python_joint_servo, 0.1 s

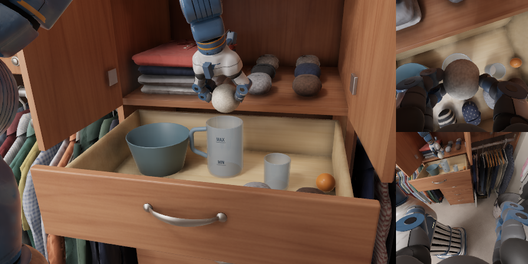R joints -2 29 -6 101 46 69 -18, 456 -42 346, -11 87 -48, 97 -1 -25, 115, tips 0 -72 116, 15 70 117, -15 70 117. L joints 31 27 -56 98 43 26 57, 181 713 215, 11 39 -91, 97 -26 0, 50, tips 0 37 116, 15 -36 118, -15 -36 118. Torso joints 456. Camera 354 -83 457, -27 88 -38, 96 27 -4
right.servo_j([-0.027, 0.513, -0.101, 1.766, 0.808, 1.212, -0.314])
right.gripper.move(0.115)
right.move_thumb(0.000, -0.072, 0.116)
right.move_index(0.015, 0.070, 0.117)
right.move_middle(-0.015, 0.070, 0.117)
left.servo_j([0.535, 0.469, -0.980, 1.717, 0.755, 0.459, 0.987])
left.gripper.move(0.050)
left.move_thumb(0.000, 0.037, 0.116)
left.move_index(0.015, -0.036, 0.118)
left.move_middle(-0.015, -0.036, 0.118)
torso.move(0.456)

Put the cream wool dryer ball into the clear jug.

right.servo_j([-0.027, 0.514, -0.101, 1.765, 0.809, 1.212, -0.314])
left.servo_j([0.555, 0.451, -0.971, 1.735, 0.759, 0.451, 0.960])
left.gripper.move(0.048)
left.move_thumb(0.000, 0.035, 0.116)
left.move_index(0.015, -0.035, 0.117)
left.move_middle(-0.015, -0.035, 0.117)
